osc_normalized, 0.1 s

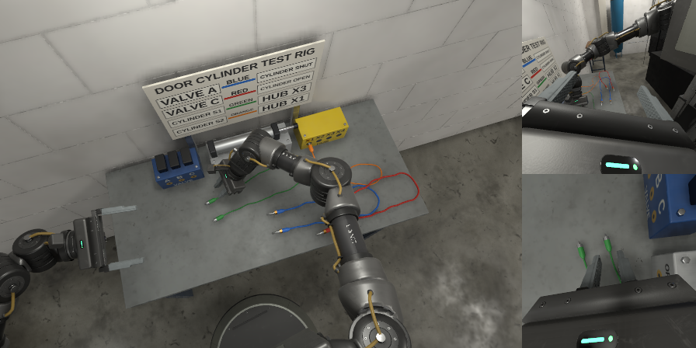R 620 -128 938, 3 53 -85, 100 -5 0, 28. L 488 94 1282, -27 -96 -10, -91 28 -30, 110. Base. Camera 231 -115 2052, 32 -14 -94, -44 -90 -1

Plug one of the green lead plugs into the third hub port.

[-0.001, 0.009, -0.007, 0.001, 0.001, 0.015, 0.48, 0.000, 0.000, 0.000, 0.000, 0.000, 0.000, -1.00, 0.000, 0.000, 0.000]
